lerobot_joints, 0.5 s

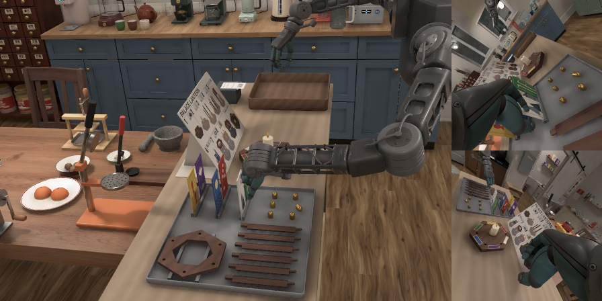R joints 74 91 -80 115 100 -49 -21, 466 -379 295, 0 1 -100, 77 64 0, 28, tips 15 25 124, 23 68 125, 6 68 125, -10 40 66. L joints 40 58 -52 82 108 -56 -91, 561 309 139, 29 -7 -96, -3 100 -9, 10, tips 15 -28 125, 15 -65 125, 6 -43 74, -10 -40 66. Torso joints 514. Base. Camera 434 1578 988, 13 -87 -48, -99 -11 -7
{"right_j1.pos": 74.1, "right_j2.pos": 91.2, "right_j3.pos": -80.3, "right_j4.pos": 115.2, "right_j5.pos": 100.4, "right_j6.pos": -48.9, "right_j7.pos": -21.0, "right_grip.pos": 29, "right_thumb_x.pos": 14.7, "right_thumb_y.pos": 25.2, "right_thumb_z.pos": 124.2, "right_index_x.pos": 23.4, "right_index_y.pos": 67.9, "right_index_z.pos": 125.4, "right_middle_x.pos": 6.0, "right_middle_y.pos": 68.4, "right_middle_z.pos": 125.1, "right_ring_x.pos": -9.8, "right_ring_y.pos": 40.1, "right_ring_z.pos": 65.8, "left_j1.pos": 40.5, "left_j2.pos": 57.5, "left_j3.pos": -52.5, "left_j4.pos": 82.3, "left_j5.pos": 107.9, "left_j6.pos": -56.3, "left_j7.pos": -90.9, "left_grip.pos": 11, "left_thumb_x.pos": 15.3, "left_thumb_y.pos": -28.4, "left_thumb_z.pos": 124.6, "left_index_x.pos": 15.3, "left_index_y.pos": -64.5, "left_index_z.pos": 125.5, "left_middle_x.pos": 6.0, "left_middle_y.pos": -43.2, "left_middle_z.pos": 74.1, "left_ring_x.pos": -9.7, "left_ring_y.pos": -40.3, "left_ring_z.pos": 66.0, "t1.pos": 514.4, "forward.pos": 0.0, "left.pos": 0.0, "turn_left.pos": 0.0}

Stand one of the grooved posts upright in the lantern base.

{"right_j1.pos": 74.1, "right_j2.pos": 91.2, "right_j3.pos": -80.3, "right_j4.pos": 115.2, "right_j5.pos": 100.4, "right_j6.pos": -48.9, "right_j7.pos": -21.0, "right_grip.pos": 30, "right_thumb_x.pos": 14.8, "right_thumb_y.pos": 24.8, "right_thumb_z.pos": 124.3, "right_index_x.pos": 23.4, "right_index_y.pos": 68.1, "right_index_z.pos": 125.5, "right_middle_x.pos": 6.0, "right_middle_y.pos": 68.6, "right_middle_z.pos": 125.2, "right_ring_x.pos": -9.8, "right_ring_y.pos": 40.1, "right_ring_z.pos": 65.2, "left_j1.pos": 34.1, "left_j2.pos": 50.1, "left_j3.pos": -51.8, "left_j4.pos": 71.7, "left_j5.pos": 108.1, "left_j6.pos": -47.3, "left_j7.pos": -116.6, "left_grip.pos": 11, "left_thumb_x.pos": 15.2, "left_thumb_y.pos": -28.5, "left_thumb_z.pos": 124.2, "left_index_x.pos": 14.6, "left_index_y.pos": -64.7, "left_index_z.pos": 125.6, "left_middle_x.pos": 5.9, "left_middle_y.pos": -43.7, "left_middle_z.pos": 74.2, "left_ring_x.pos": -10.2, "left_ring_y.pos": -40.2, "left_ring_z.pos": 66.1, "t1.pos": 514.4, "forward.pos": -0.1, "left.pos": -0.2, "turn_left.pos": 0.0}
